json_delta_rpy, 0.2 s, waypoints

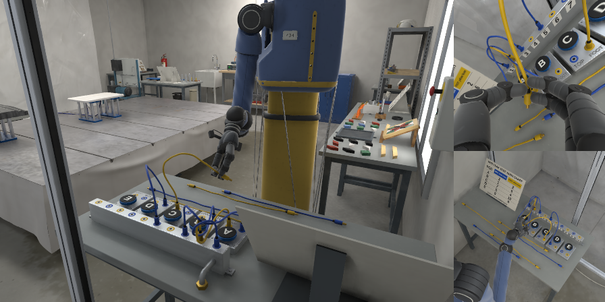R 720 -281 176, 76 -11 -65, -62 -45 -65, 1, tips 0 -15 159, 15 5 160, -15 13 160. Base. Camera 1641 -108 605, -93 -15 -34, -16 99 0

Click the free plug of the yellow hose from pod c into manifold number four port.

{"arm": {"position": {"x": 15.8, "y": -46.0, "z": 4.8}, "rotation": {"roll": -6.3, "pitch": -6.4, "yaw": 3.9}, "grip": 0.00, "thumb": {"thumb_x": 0.0, "thumb_y": 9.6, "thumb_z": -5.5}, "index": {"index_x": 0.0, "index_y": -6.8, "index_z": -4.0}, "middle": {"middle_x": 0.0, "middle_y": -7.8, "middle_z": -3.9}}, "base": {"forward": -0.1, "left": 0.1, "turn_left": 0.0}}
